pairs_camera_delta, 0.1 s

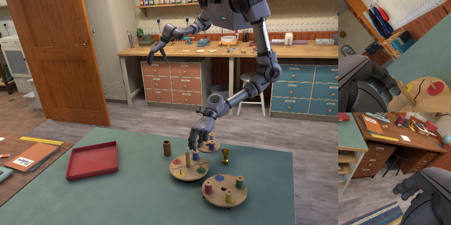R -72 -336 1764, 9 89 45, -95 21 -22, 96, tips 15 -12 123, 26 105 124, 5 106 125, -16 106 122, -40 102 103. L 119 149 1166, -13 98 14, 56 -4 83, 43, tips 15 -18 124, 23 -76 126, 5 -76 125, -11 -40 66, -27 -38 59. Base. Camera 763, -9 -89 -45

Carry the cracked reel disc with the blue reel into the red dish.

R: position x=+0 y=+0 z=+0 | L: position x=+2 y=+9 z=+5 grip=+2 thumb thumb_x=+0 thumb_y=+2 thumb_z=+0 index index_x=+0 index_y=-1 index_z=+0 middle middle_x=+0 middle_y=-2 middle_z=+0 ring ring_x=+0 ring_y=+0 ring_z=+0 little little_x=+0 little_y=+0 little_z=+0 | base forward=+0 left=+0 turn_left=+0.0
